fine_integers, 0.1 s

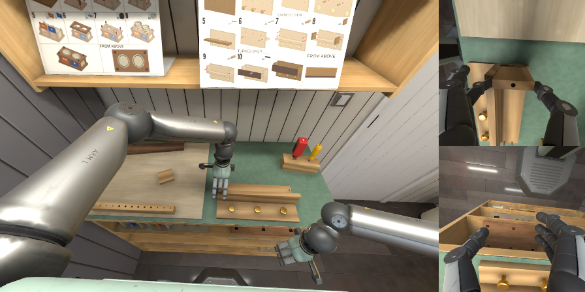R 261 -280 900, -1 0 -100, -20 98 1, 83, tips 0 -51 145, 23 50 147, 0 49 147, -23 50 147. L 524 14 975, -2 6 -100, 100 -3 -2, 66, tips 0 45 145, 23 -78 145, 0 -39 146, -23 -79 145. Base. Head 2 47. Camera 133 1 1643, 68 3 -73, 4 -100 0
26059,-28034,90007,3115,-31183,-91,8272,0,-5103,14515,2303,4969,14657,0,4939,14673,-2303,4980,14652,52425,1381,97461,-22095,-21506,-368,6596,0,4509,14521,2303,-7830,14499,0,-3857,14636,-2303,-7879,14455,0,0,0,403,8200

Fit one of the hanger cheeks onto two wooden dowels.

26099,-28019,90021,3116,-31180,-67,8322,0,-5140,14511,2303,5003,14656,0,4973,14672,-2303,5014,14651,52359,1363,97177,-22123,-21536,-462,5110,0,4116,14523,2303,-7821,14507,0,-3301,14629,-2303,-7844,14471,-1,4,5,378,8202
